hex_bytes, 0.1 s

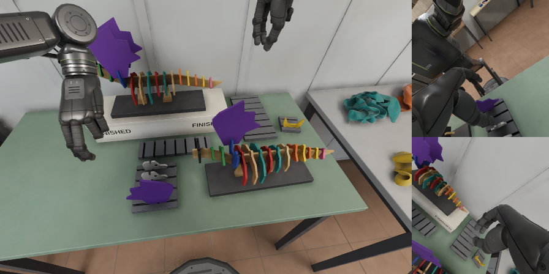R 132 178 440, -1 100 6, -31 -6 95, 13, tips 15 33 124, 23 61 126, 6 61 126, -10 41 66, -22 39 60. L -256 329 279, 1 100 -6, -13 6 99, 82, tips 15 2 124, 24 -95 125, 7 -95 125, -10 -40 66, -21 -39 59. Base. Head -8 47. Camera 1400, 0 75 66, 100 0 0

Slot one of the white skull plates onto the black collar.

800800800800800800DF98008008008008008008008008008008008008008008007DC8108278008008005D98007CC802800831801800832800800800800800800800800800800800800
